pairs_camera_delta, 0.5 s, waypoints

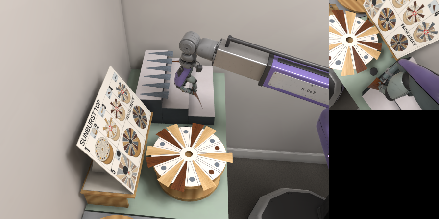R 117 -78 1281, 56 49 67, -81 49 32, 0, tips 15 41 121, 24 53 120, 6 52 123, -8 29 64, -17 31 56. Base. Camera 1109, -4 -72 -69

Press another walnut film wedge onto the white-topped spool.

position x=+10 y=+69 z=-72 rotation rx=+2.1 ry=-47.9 rz=-34.7 thumb thumb_x=+0 thumb_y=+12 thumb_z=-5 index index_x=-2 index_y=-5 index_z=-2 middle middle_x=-1 middle_y=-8 middle_z=-4 ring ring_x=+0 ring_y=+0 ring_z=-1 little little_x=+0 little_y=+0 little_z=+1
